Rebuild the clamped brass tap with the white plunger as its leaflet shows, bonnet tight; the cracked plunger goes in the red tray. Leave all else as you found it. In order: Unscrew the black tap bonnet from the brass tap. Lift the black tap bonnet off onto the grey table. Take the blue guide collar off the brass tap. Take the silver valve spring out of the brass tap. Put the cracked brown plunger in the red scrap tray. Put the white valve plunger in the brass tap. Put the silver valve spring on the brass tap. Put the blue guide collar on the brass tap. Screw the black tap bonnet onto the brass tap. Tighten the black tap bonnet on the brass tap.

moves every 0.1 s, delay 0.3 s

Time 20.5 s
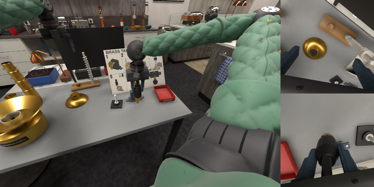C539 R501589366500600500405500467041e625510372 L390551405500600500576500565110e366514282

Re497502503
hold
hold
R500498499
R500498499500512500500
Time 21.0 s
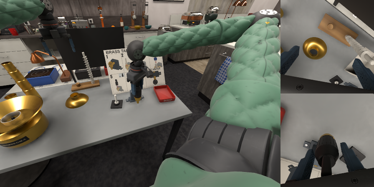C539 R501589366500600500442500418056e625512373 L390551405500600500576500565110e366514282

R500498499500534500500e496495501
R500498498500550500500
R500498498500557500500e495491500
R500498499500557500500
R500499499500558500500e494491500
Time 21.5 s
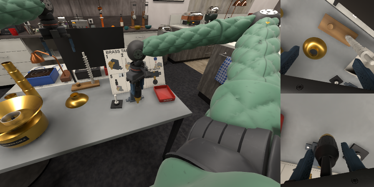C539 R501589366500600500426500432056e625512373 L390551406500600500576500565110e366514282

R500498499500557500500
R500498499500556500500e493490500
R500498499500557499500
R500498498500557500500
R500498498500557500500e493488498
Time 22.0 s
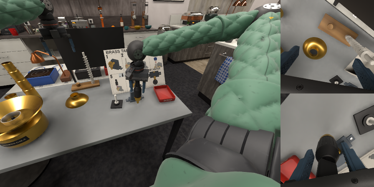C539 R501589366499600500404500526056e624507371 L390551406500600500576500565110e366514282

R500499499500558500500
R500499499500560500500
R500498499500559500500e491482497
R500498498500560500500e490484498
R500498499500561500500
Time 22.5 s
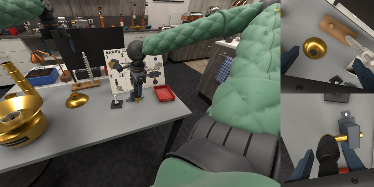C539 R501589366500600500473500596056e623501369 L390550406500600500576500565110e366514282

R500498499500560500500
R500498499500560500500
R500498498500560500500
R500498498500560500500e485477494
R500498499500560500500
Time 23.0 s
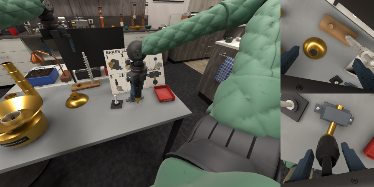C539 R501589366500600500571500571056e620491366 L390551406500600500576500565110e366514282

R500499499500561500500
R500498499500561500500
R500498499500559500500
R500498499500538500500
hold
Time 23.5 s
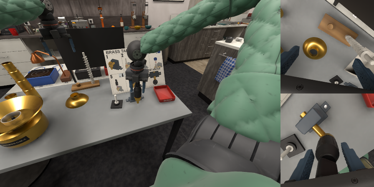C539 R501589366500600500596500473056e614478360 L390551406500600500576500565110e366514282

hold
hold
hold
R500498498500500500460
R500498498500500500460
